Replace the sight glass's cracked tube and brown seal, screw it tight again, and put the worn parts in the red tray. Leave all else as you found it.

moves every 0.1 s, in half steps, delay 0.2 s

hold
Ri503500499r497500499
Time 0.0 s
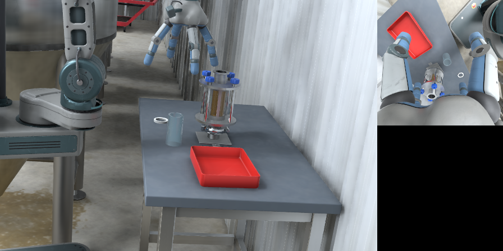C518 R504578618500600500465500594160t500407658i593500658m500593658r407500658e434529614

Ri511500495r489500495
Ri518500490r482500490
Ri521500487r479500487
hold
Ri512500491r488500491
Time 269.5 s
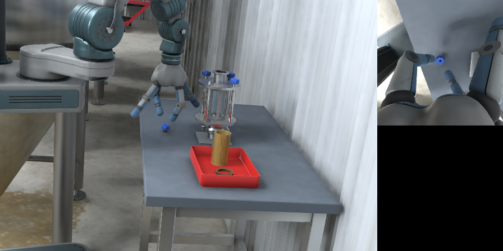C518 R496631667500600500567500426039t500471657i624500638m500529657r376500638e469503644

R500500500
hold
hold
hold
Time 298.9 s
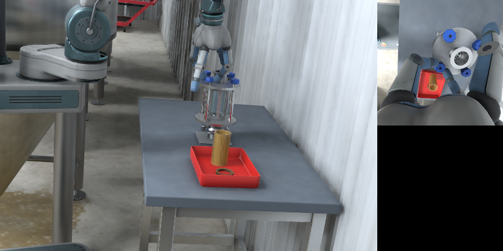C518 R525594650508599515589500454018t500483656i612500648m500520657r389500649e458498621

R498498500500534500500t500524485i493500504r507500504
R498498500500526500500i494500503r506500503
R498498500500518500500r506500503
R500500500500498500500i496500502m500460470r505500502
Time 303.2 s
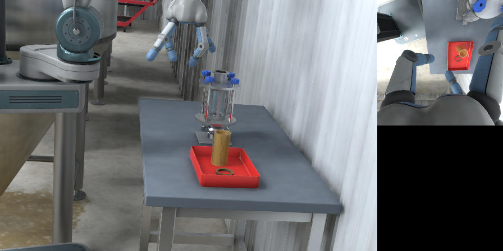C518 R504576615500600500577500436043t500469657i624500638m500532658r376500638e433496612

hold
hold
hold
hold
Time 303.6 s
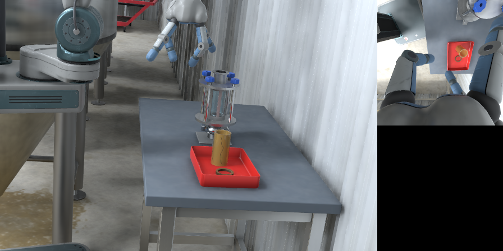C518 R504576615500600500577500436043t500469657i624500638m500532658r376500638e433496612

done
